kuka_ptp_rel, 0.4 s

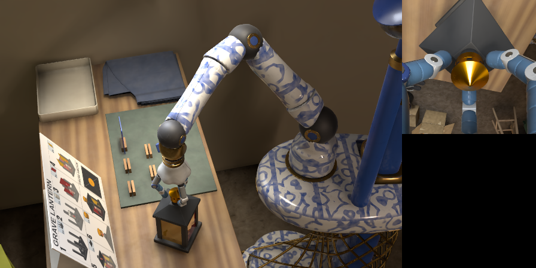R joints 28 40 67 103 -41 65 -123, 479 152 1021, 0 -1 -100, -100 6 0, 43, tips 0 -30 147, 25 15 146, -25 15 147. Torso joints 576. Base. Camera 426 1212 2384, -1 -69 -73, -100 3 -1

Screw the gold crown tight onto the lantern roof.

PTP_REL {A1 -0.02, A2 -0.10, A3 -0.18, A4 -0.13, A5 0.17, A6 0.02, A7 0.48}
GRIP(32.0)
SET_thumb({thumb_x 0.0, thumb_y 6.1, thumb_z -0.3})
SET_index({index_x -4.3, index_y -3.1, index_z -0.1})
SET_middle({middle_x 6.2, middle_y -3.8, middle_z 0.0})
